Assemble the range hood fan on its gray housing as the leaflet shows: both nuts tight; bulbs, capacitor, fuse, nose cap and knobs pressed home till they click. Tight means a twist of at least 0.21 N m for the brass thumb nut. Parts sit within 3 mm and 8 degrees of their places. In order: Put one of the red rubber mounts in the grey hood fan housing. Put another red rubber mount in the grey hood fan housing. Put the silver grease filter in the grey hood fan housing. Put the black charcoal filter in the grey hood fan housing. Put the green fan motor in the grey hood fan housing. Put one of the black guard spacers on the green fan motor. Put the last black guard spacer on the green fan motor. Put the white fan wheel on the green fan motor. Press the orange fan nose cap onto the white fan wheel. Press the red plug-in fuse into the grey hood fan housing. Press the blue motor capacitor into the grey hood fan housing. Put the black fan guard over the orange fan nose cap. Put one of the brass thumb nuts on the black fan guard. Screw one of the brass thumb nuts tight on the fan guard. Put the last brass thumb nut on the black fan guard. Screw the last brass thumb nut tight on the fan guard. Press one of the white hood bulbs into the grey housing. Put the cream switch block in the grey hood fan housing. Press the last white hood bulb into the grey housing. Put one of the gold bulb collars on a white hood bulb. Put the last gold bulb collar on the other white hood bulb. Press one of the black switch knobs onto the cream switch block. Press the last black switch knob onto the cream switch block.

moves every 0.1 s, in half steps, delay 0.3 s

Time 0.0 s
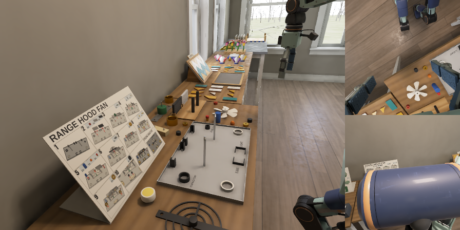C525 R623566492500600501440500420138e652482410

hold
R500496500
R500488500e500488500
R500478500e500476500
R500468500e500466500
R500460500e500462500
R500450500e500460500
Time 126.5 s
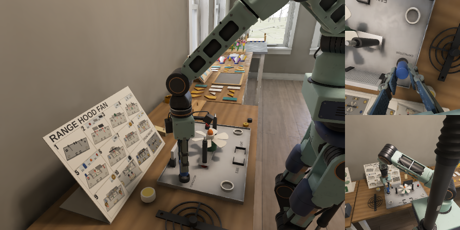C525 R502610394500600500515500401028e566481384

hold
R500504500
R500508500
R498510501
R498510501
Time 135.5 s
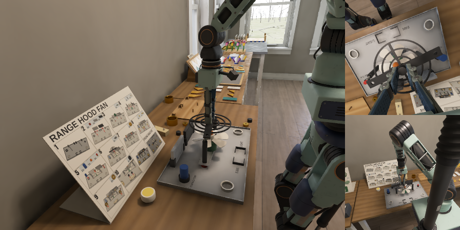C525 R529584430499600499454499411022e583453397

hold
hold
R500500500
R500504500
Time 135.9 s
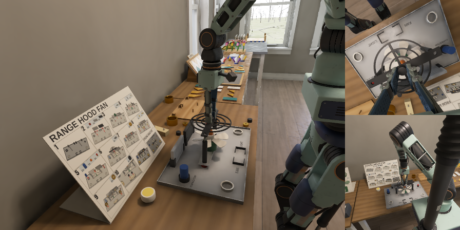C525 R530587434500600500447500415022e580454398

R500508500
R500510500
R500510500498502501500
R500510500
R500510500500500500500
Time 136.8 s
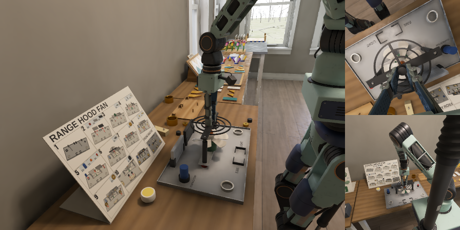C525 R530590434500600499447499415022e578456398

R500510500
R500510500
R500506500
R500502500
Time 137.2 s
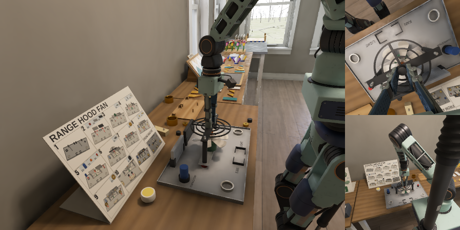C525 R530592434500600499447499415022e577457399

hold
hold
R500502500500500500511
hold
R500500500
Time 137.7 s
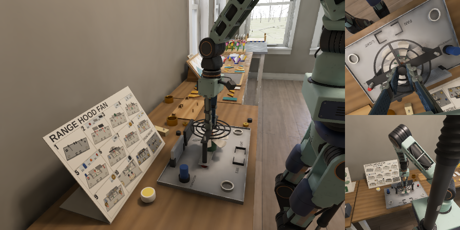C525 R530594434500600499447499415022e576458399

hold
R500492500
R500470500
R502448504500498500500
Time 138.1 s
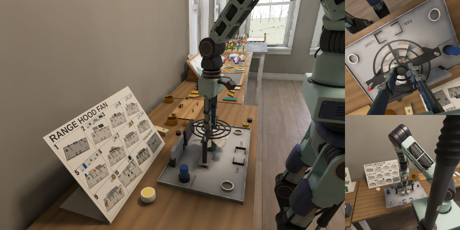C525 R530594434500600499447499415034e576458399

R508440510500492500500e538468503
R522446521499482498509e538466514
R543462541499464498500e534462535
R560484561500448500500
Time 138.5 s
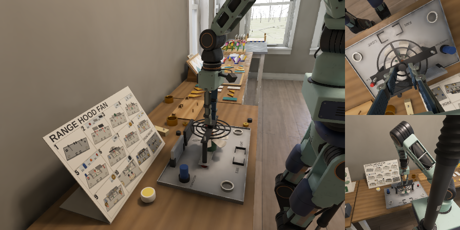C525 R530586434499600499448499414034e580454399

R576504577500436500500
R582518583500430500500
R582532581502430499500
R582542581502430499500
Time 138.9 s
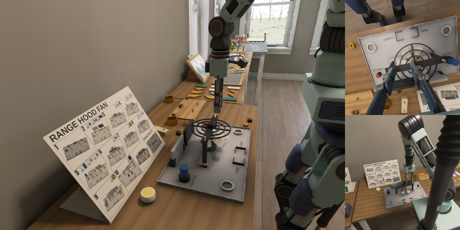C525 R543580447500600499483499401042e588444411

R582546581502432499500e485504584
R579546580500434500500
R577544574502436499500
R574544573502436499500
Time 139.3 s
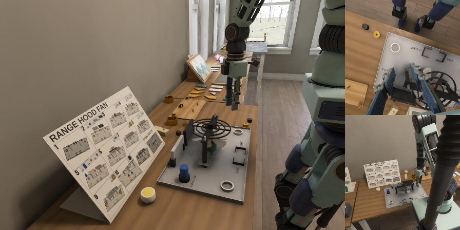C525 R560588465499600500535500406043e587442430

R570550568500440500500
R563558562500446500500
R543566545502464499500
R523570525502482499500
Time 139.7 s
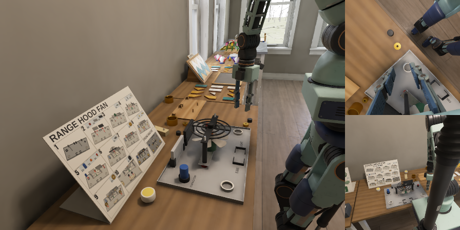C525 R574597479499600500570500429043e587444447

R510562509
R503546501501498502500
R500526500
hold
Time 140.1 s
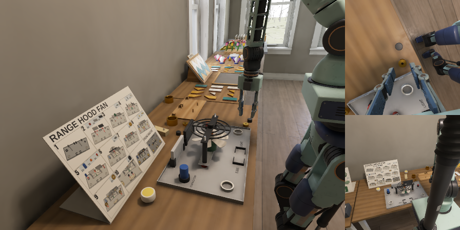C525 R582612488500600500585500447042e589454472

hold
hold
R500516500
R500530500
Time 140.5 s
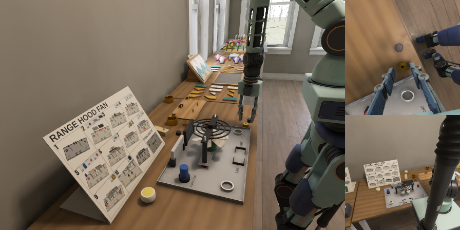C525 R582616488499600500585501447043e589459480

R500534500
R500526500
R499514498
hold
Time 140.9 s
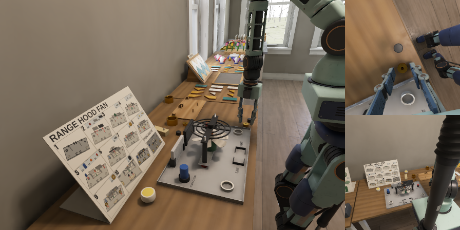C525 R582621488500600500585501447043e588462483

hold
R502500499500500500473
hold
R500500500
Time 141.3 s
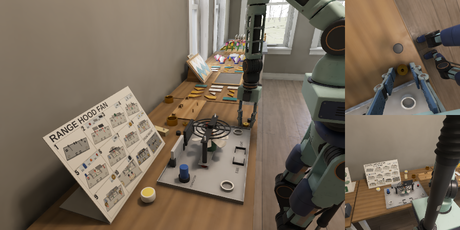C525 R582623488499600501585501447043e588466486

hold
hold
hold
hold
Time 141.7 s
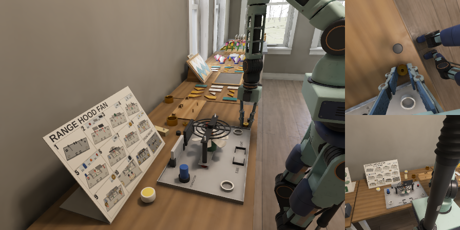C525 R582623488499600500585501447027e588466486

hold
R494476496500492500500
R485450489500480500500
R467432477502456499500
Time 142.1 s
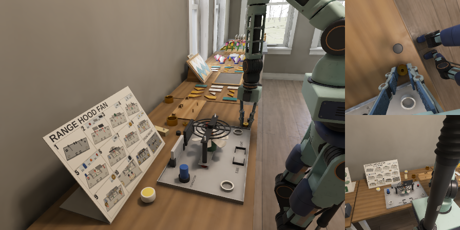C525 R582623488499600501585501447027e588466486

R450426464501432497500
R438428456499416498500
R435434454499410498500
R433436454500408500500
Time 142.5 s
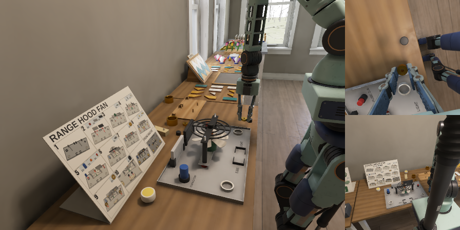C525 R577612484499600501595501469027e587457475

R432436452498408501500e533466454
R433438454498408501500e540470477
R434440456498410501500e540478498
R431448455498408501500e534488518
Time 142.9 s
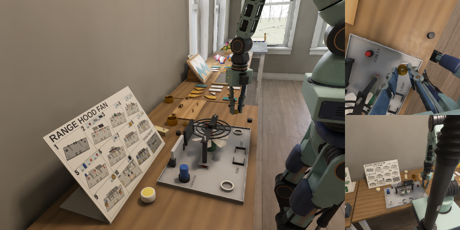C525 R561595472500600500590500544027e589445452

R434462456498410501500e519500535
R440480460498420501500e503514544
R446496464498428501500e490524550
R461514475498450501500e483528546
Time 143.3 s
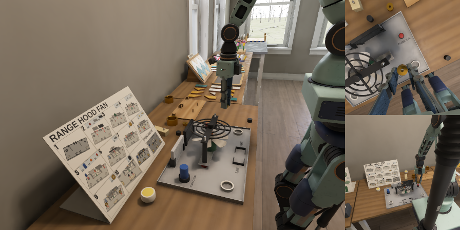C525 R549585463500600501549500587027e595441452

R479524485499472503500e481526536
R491518493499488503500
R499506498
R502502499500500500500
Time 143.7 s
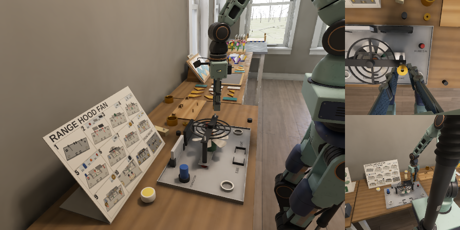C525 R539585457500600500505500600027e593446462

hold
hold
R500504500
R501508502e498506510
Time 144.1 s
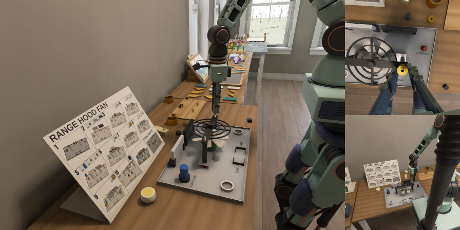C525 R538587456499600500501500600027e592448464

R501510502e497508514
R501510502e496508512
R500510500e496508512
R500510500e496508512
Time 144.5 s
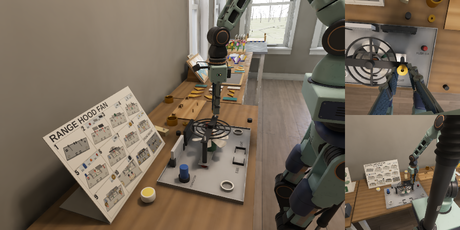C525 R538588456500600500501500600027e591448465

R500510500e496508512
R500510500e496508512
R500510500e496508510
R500508500
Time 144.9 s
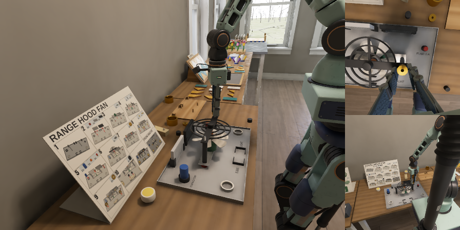C525 R538590457499600500501500600027e590450468

R500500500
hold
hold
hold
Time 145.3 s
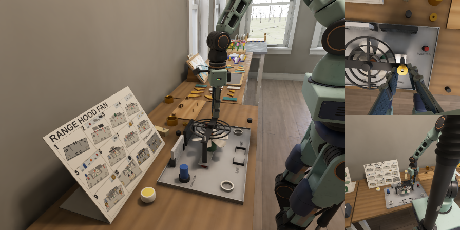C525 R538592456499600500501500600027e590452470

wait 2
R500500500501544502500
R500500500503590501500
R500502500502606499500
R500502500502604499500
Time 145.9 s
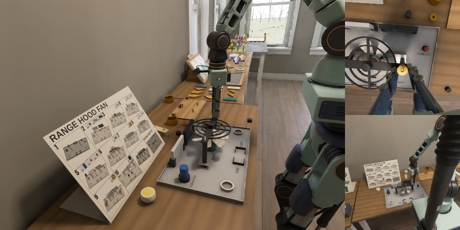C525 R538592456499600500505500600027e590452470

R500502500502604499500
R500502500500608500500
R498502501500606500500
R499502503500606500500
